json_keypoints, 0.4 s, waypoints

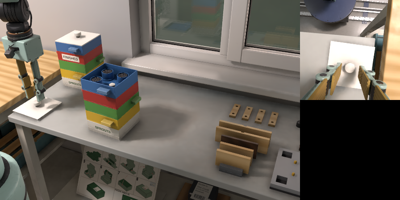R 505 235 71, 0 0 -100, 5 100 0, 47. Base. Camera -321 -714 739, 76 39 -52, 44 -90 -3
{"arm": {"points": [504.5, 235.0, 190.8, 503.1, 201.2, 70.9, 506.1, 268.0, 70.7]}, "base": [0.0, 0.0, 0.000]}

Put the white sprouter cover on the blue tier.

{"arm": {"points": [504.0, 234.0, 161.7, 502.6, 200.6, 41.7, 505.7, 267.4, 41.7]}, "base": [0.1, 0.0, 0.000]}
